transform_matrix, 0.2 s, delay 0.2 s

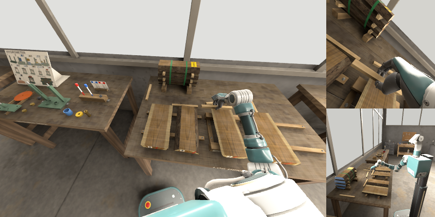R 492 -486 105, 3 -2 -100, 94 -34 4, 13, tips 15 32 124, 24 60 125, 7 60 125, -10 43 55, -22 42 50. Base. Head -15 50. Camera 127 -26 649, 62 -16 -77, -26 -97 0
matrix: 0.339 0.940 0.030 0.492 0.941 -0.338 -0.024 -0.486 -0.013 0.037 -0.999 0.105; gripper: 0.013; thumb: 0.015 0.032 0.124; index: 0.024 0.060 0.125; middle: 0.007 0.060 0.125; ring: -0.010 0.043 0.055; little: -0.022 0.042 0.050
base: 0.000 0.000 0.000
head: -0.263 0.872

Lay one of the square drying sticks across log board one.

matrix: 0.373 0.928 0.022 0.447 0.928 -0.373 -0.020 -0.521 -0.010 0.028 -1.000 0.091; gripper: 0.000; thumb: 0.017 0.049 0.118; index: 0.022 0.052 0.122; middle: 0.006 0.053 0.122; ring: -0.010 0.044 0.055; little: -0.021 0.042 0.051
head: -0.261 0.872
